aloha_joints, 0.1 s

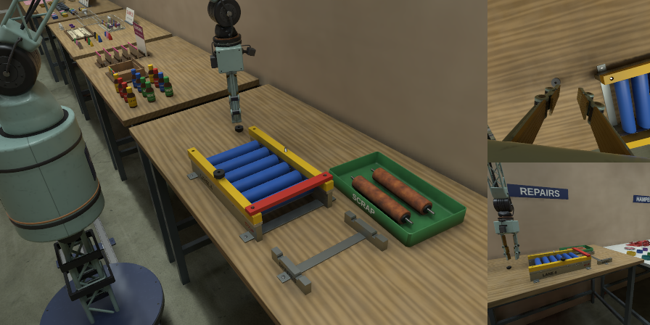R joints 12 38 124 -2 18 14, 637 -132 100, -1 -1 -100, -41 -91 1, 48. Torso joints 244. Base. Camera 71 -1301 715, 37 76 -54, 86 -49 -10
[0.209, 0.670, 2.166, -0.036, 0.312, 0.248, 0.27, 0.244, 0.000, 0.000, 0.000]

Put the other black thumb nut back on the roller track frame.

[0.172, 0.701, 2.142, 0.015, 0.302, -0.070, 0.27, 0.244, 0.000, 0.000, 0.000]
